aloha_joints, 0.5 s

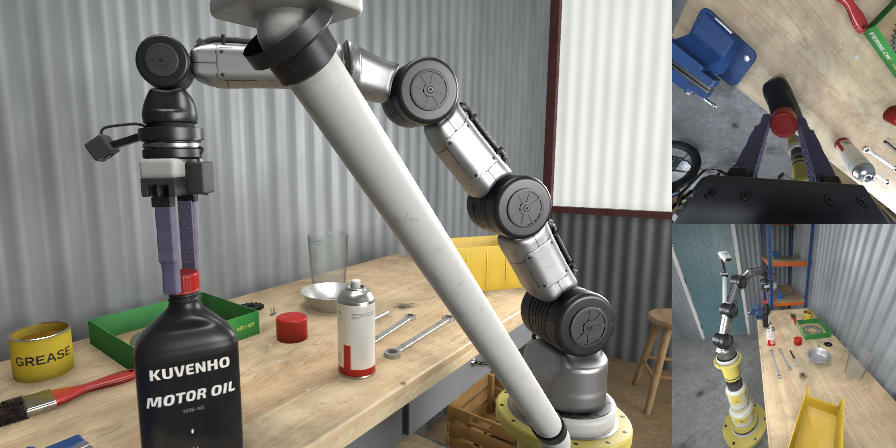R joints -54 31 2 57 0 90 -163, 302 409 228, 0 0 -100, 60 -80 0, 39. Camera -191 669 362, 68 -72 -14, -73 -68 -2
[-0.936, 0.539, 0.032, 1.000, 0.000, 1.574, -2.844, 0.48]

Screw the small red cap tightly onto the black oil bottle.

[-0.938, 0.525, 0.053, 1.033, -0.001, 1.533, -2.542, 0.00]
